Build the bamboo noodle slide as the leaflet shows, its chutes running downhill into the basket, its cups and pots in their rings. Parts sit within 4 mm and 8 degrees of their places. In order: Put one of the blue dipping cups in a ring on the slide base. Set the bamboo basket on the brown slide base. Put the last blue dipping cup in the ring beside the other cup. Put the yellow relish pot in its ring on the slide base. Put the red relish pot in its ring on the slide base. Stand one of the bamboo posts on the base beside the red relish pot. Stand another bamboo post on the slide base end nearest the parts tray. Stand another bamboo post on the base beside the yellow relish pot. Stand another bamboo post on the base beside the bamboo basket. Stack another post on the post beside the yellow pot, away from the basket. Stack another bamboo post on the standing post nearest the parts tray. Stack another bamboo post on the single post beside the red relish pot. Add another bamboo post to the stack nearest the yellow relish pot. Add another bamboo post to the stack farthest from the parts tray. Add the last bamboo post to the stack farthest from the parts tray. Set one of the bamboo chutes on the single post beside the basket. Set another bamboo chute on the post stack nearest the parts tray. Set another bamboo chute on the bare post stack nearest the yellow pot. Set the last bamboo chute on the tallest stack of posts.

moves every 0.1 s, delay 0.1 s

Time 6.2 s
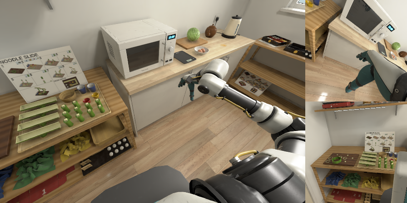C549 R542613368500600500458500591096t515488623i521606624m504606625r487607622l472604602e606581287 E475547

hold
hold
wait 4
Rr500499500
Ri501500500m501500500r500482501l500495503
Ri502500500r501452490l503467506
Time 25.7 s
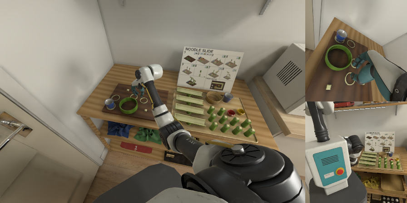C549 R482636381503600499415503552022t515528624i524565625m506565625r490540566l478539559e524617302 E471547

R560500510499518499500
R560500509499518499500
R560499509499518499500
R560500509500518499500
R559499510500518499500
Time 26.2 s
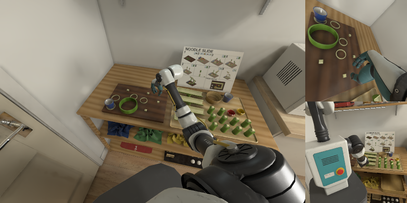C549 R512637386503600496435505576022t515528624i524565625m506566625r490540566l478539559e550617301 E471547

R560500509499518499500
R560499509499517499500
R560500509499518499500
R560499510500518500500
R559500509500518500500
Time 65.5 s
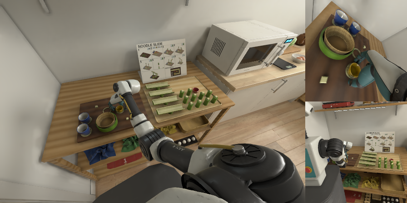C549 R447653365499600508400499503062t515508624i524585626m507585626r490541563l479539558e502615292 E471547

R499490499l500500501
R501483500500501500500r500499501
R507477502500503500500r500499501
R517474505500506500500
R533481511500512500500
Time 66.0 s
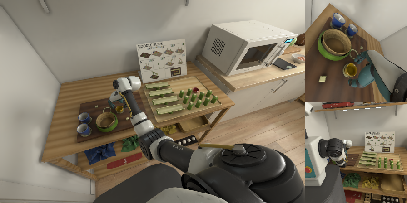C549 R449646366499600508400499505062t515508624i524585626m507585626r490540565l478539560e502615292 E471547

R548490516499517500500
R556497519498520500500
R557497520499520500500
R556497520499520500500
R556497519499520500500
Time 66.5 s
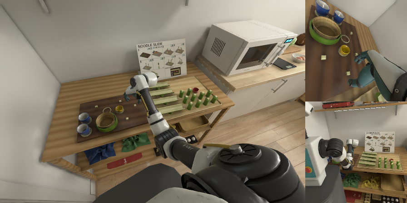C549 R473643375501600506406499534062t515508624i524585626m507585626r490540566l478539560e517620295 E471547

R556497519499521500500
R556498520500521500500
R557498520500521500500
R557497520499520500500
R556497519499520500500
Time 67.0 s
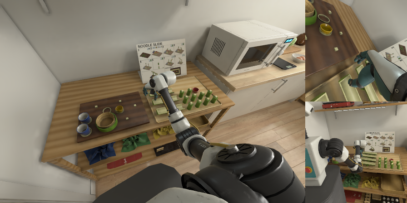C549 R501642385502600504424499565062t515508624i524585626m507585626r490540566l478539560e540621297 E471547

R557498520499521500500
R556498519500521500500
R556497519500520500500
R556498519500520500500
R557497520500520501500
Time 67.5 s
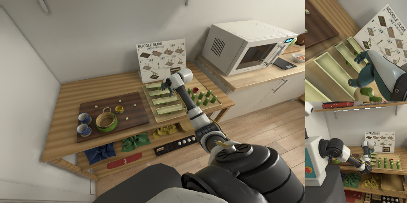C549 R529642395503600502451500587062t515508624i524585626m507585626r490540566l478539560e560615300 E471547

R557498520500521501500
R557497520500521500500
R556498519500521500500
R557497519500521500500
R556498519500520501500
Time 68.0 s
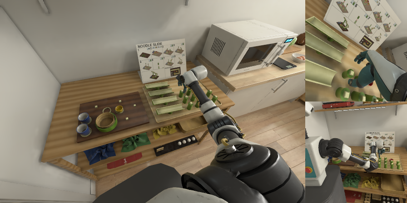C549 R557642405501600500485500599062t515508624i524585626m507585626r490540566l478539560e572607302 E471547

R555498519500519501500
R549502517500518500500
R541504513500515500500
R528504509501511500500
R520502506501508499500
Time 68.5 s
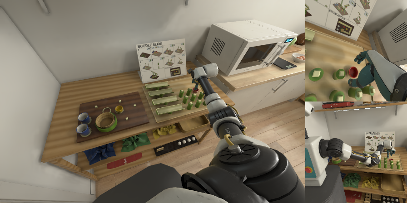C549 R582643414499600499515501599062t515508624i524585626m507585626r490540566l478539560e571600309 E471547

R509501502
hold
R499498498
R499497498500500500500
hold
R499502499t500505500i500495500m500495500
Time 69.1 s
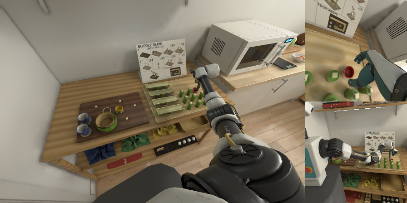C549 R585644416500600500520500598062t515508624i524585626m507585626r490540566l478539560e570598312 E471547

R500510499
R499517498t500505500m500495500
R500521497t500504500i500495500m500494500
R499519498501500501500t500504500i500495500m500494500
R499515498t500504500i500495500m500494500
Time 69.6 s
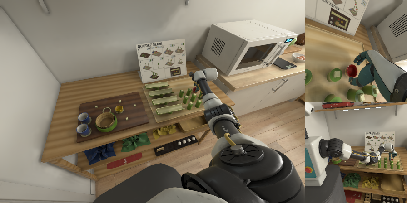C549 R585651416500600500520500598051t515513624i524580626m507579626r490540566l478539560e567599312 E471547

R499508498t500504500i500495500m500494500
R500503498t500504500i500494500m500494500
Rt500499500i500494500m500500499
Rt500503500i500499500m500498499
Rt500509499i499498499m500496499r500500498l501501498
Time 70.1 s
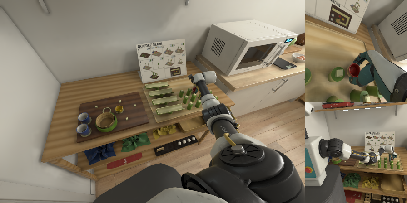C549 R585656416499600501520500598042t515515625i524572626m507573625r490540566l478539560e566599313 E471547

Rr500500497
Rt501509499i499497499m500496499r500500497l501500497
R499497498r500500497l501500497
R499494498r500500497
R499487498r500500497l500500498
R497477497500499500500r500500497l500500498
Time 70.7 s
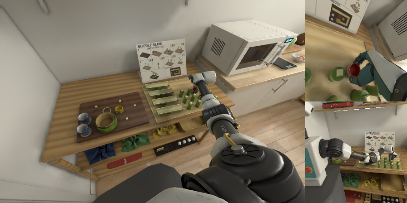C549 R585656416499600500520500598040t515517624i523573625m507572625r490540561l479540556e566599313 E471547

R492468496500497500500
R483462492500494500500t500509499r500501498l500501498
R470459489500490500500
R458467484500486500500
R448481482500482500500r500501498l500501498
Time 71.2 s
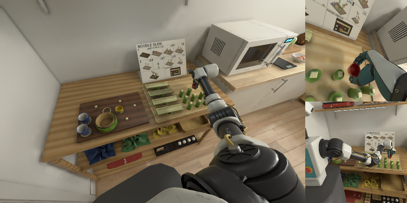C549 R581643414499600500514500599040t515517625i523573625m507572625r490541558l479540553e572600309 E471547

R443493480500480500500
R440498480500479500500
R442499480499480500500t500508499r499502499
R441499480499480501500
R441499479500480501500
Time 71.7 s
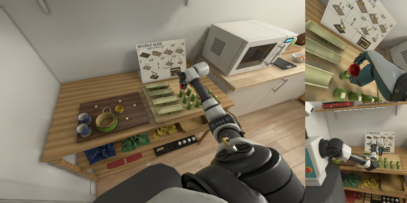C549 R552637405500600500480500598040t515517625i523573625m507572625r490542556l478541551e572606304 E471547

R441499479500480501500
R443499480500480500500
R442498481500480500500
R442498480500480500500
R442499480499480501500
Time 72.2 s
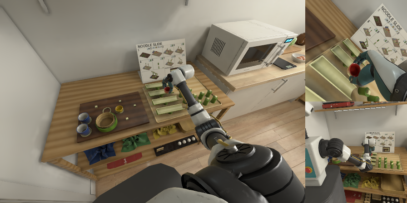C549 R524638395500600500448500586040t515517625i523573625m507572625r490543556l478541551e558614302 E471547

R442499480500480501500
R442499480500480500500
R443499480500480500500
R443499480500480500500
R443499480500480500500
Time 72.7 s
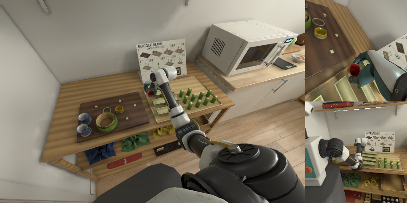C549 R495638386500600500422500563040t515517625i523573625m507572625r490543556l478541551e537618302 E471547

R442499480500480500500
R442498480500480500500
R442498480500480501500
R443498480500481501500
R443499480500481500500
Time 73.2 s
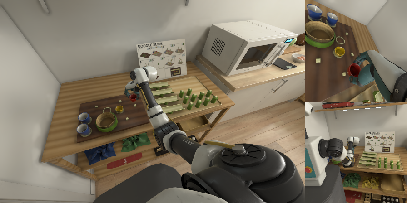C549 R470638377500600500407500536040t515517625i523573625m507572625r490543556l478541551e514615300 E471547

R443499480500480500500
R443499480500480500500
R447499481500482500500
R453498483500484500500
R463498486500487501500
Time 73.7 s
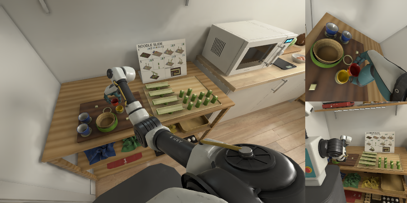C549 R439639367500600499400500500040t515517625i523573625m507572625r490543556l478541551e496604300 E471547

R472498490500490501500
R483499493501494500500
R492498496501498500500
hold
hold
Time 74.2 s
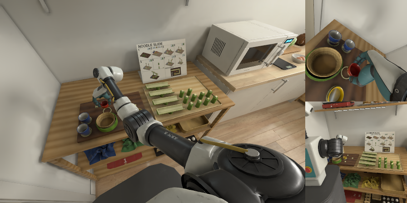C549 R427639363500600499401500485040t515517625i523573625m507572625r490543556l478541551e489596301 E471547

R500504499501500501500
R499511499
R499517499502500501500
R499517499
R500518499
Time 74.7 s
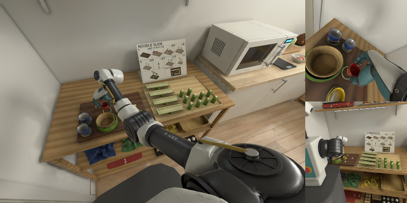C549 R426643363499600501401499485040t515517625i523573625m507572625r490543556l478541551e489597301 E471547

R500516499501500500500
R500513499
R500510498
R500507498t499508499i501497500m499495499
R500504498
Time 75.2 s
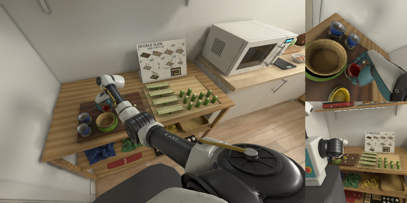C549 R426651363499600502401499485040t515517625i523573625m507572625r490543556l478541551e490598301 E471547

R500501499
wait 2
Rt500506499m500496499
Rt500502500i500499500m500499500
Rt500499500i500501500m500501500
Rt500497500i500503500m500503500
Rt500495500i500505500m500505500
Rt500492500i499510500m500510500r500498504l500499504
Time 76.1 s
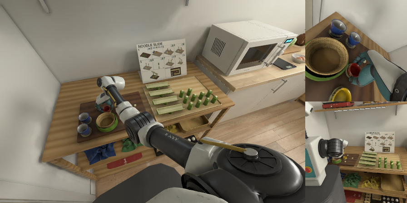C549 R427653363499600502401499485043t514516624i525574626m506574626r490543556l478541551e490598301 E471547

Rt500496500i499507500l500499503
Rr500498507l501498505
Rt501501500r500500504l501500503
Rm501500500r500500502l500500503
R499496498r500500502l500500503
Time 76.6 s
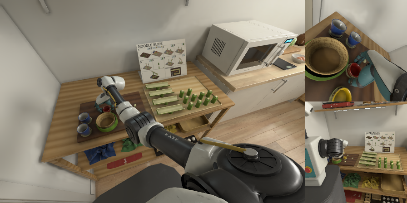C549 R427653363499600502401499485058t514510624i524583626m506583626r490541562l478540556e490598301 E471547

R500490498r500500502l500500502
R501483499r500500502
R506477500500502500500r500500502l501500501
R514474502500505500500
R532480506500511500500r500499501
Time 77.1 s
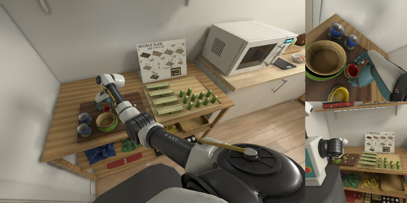C549 R427647363499600502401499485057t515511624i524583626m507583626r490541565l478540559e490599300 E471547

R548489510500516500500l500499500
R558496512499519500500
R560497512499520500500
R559497512499520499500
R559497512500520499500
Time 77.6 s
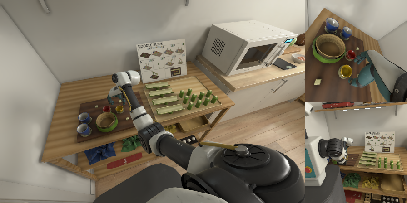C549 R450642369499600502401498512057t515511624i524583626m507583626r490540566l478539559e503612297 E471547

R558497512500519499500
R559497512500519500500
R559497512500520500500
R560497512500520500500
R559497512500520499500
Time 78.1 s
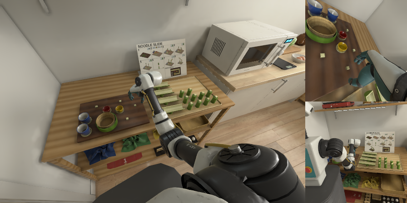C549 R479641375500600502410499545057t515511624i524583626m507583626r490540566l478539559e525621296 E471547

R559497512499519499500
R559497512499520500500
R558497512500520500500
R559496512500520500500
R560497512500520500500
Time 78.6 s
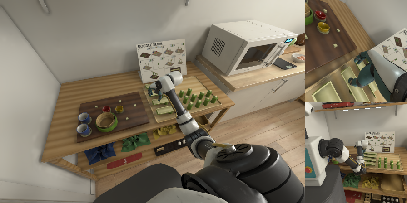C549 R508640382500600501431499572057t515511624i524583626m507583626r490540566l478539559e552621296 E471547

R559496512500520500500
R558497512500519499500
R558496512500519499500
R559497512500520500500
R559497512500520500500
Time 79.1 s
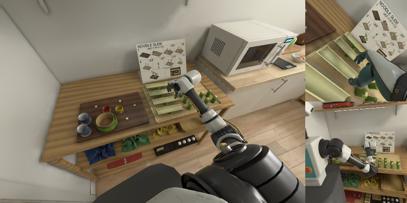C549 R538640388501600500458500591057t515511624i524583626m507583626r490540566l478539559e577610294 E471547

R559497512500520500500
R559497512500520500500
R559497513500520500500
R559498513500520500500
R559498512500520499500
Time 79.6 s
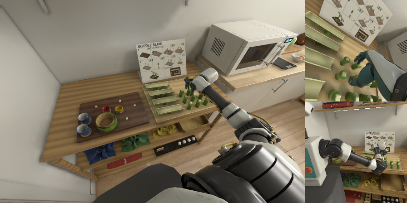C549 R567639395500600500492500600057t515511624i524583626m507583626r490540566l478539559e593596293 E471547

R559498512501520499500
R557498512501519499500
R551498510500517500500
R543498508500515500500
R533498506500511500500
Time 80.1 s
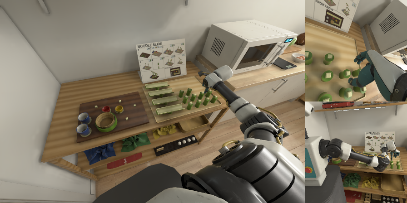C549 R594639401500600500522500598057t515511624i524583626m507583626r490540566l478539559e594591296 E471547

R523499504500508499500
R512499501500505499500
hold
hold
hold
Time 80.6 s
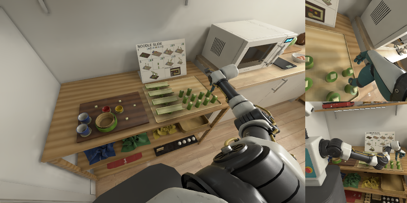C549 R607639404500600500537500593057t515511624i524583626m507583626r490540566l478539559e591591299 E471547

hold
hold
R498497499
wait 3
R500499498t500505500i500495500m500495500
R500501498
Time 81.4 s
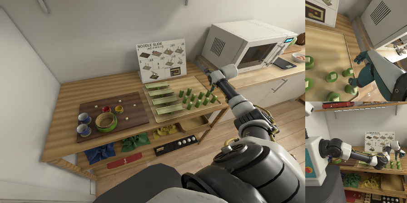C549 R606639404500600500537500593057t515511624i524583626m507583626r490540566l478539559e591591300 E471547

R500507498t500505500i500495500m500494500
R500513498t500504500i500495500m500494500
R499519498t500504500i500494500m500494500
R500521498501500500500t500504500i500494500m500494500
R499519498t500504500i500494500m500494500
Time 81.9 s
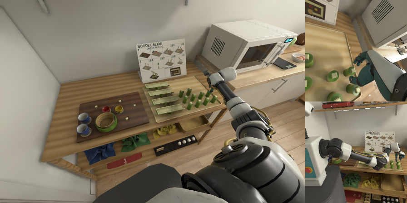C549 R607644404500600500537500593042t515518625i524574626m507574626r490540566l478539559e589594300 E471547

R500513498t500504500i500494500m500494500
R499506498t500505500i500494500m500494500
Rt500505500i500494500m500494500
Rt500505500i500494500m500494500
Rt500502499i500498499m500498499
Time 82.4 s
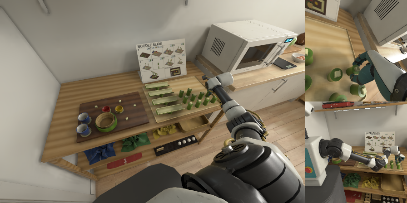C549 R607651404500600501536500593027t515523625i524565626m507565626r490540566l478539559e586597300 E471547

Rt500507498i499497499m500497498r500500499
Rt501512497i499496498m499495497r500500497l501501497
Rt501513497i499495498
R499497499i499494499m500494498r500500497
R499491499i499494499r500500497l501501498
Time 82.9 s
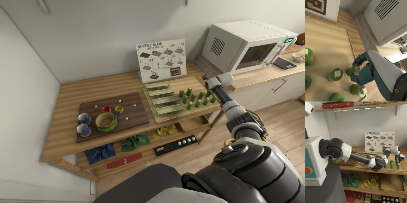C549 R607651404500600501537500593025t515524624i524564625m506564625r490540564l479539558e586597300 E471547

R498483498500499500500m500494498l501500498
R493472497500498500500r500500497l500500498
R485465496500496500500
R472461495500494500500r500501497l500500498
R460462493500490500500
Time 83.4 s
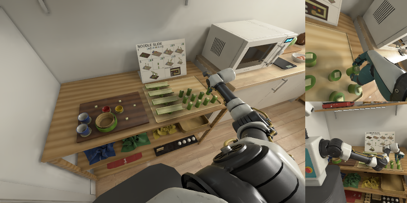C549 R604642403500600501534500594025t515524624i524564626m506564625r490540560l479540554e591593298 E471547

R449473491500487500500r500501498l500501498
R443487490499486500500
R439497491499485501500
R438499491500485501500r500501499l500501499
R438499491500485501500
